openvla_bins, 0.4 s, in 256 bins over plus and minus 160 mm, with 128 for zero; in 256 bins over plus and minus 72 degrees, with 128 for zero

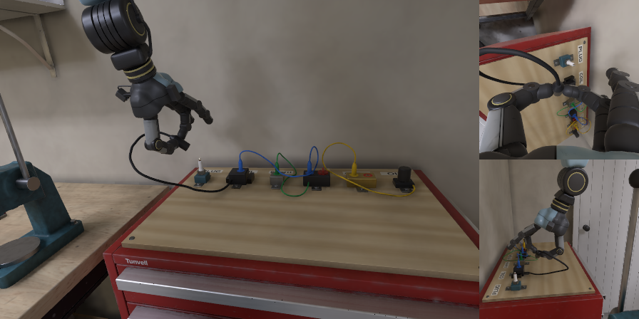R -147 -44 691, 27 71 65, 39 -70 60, 13, tips 0 -21 157, 30 95 177, 0 15 160, -30 95 176. Camera 315, -9 -94 -33

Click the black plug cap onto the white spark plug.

135 121 144 149 174 163 0 128 128 128 128 128 128 128 128 128 128 128 128
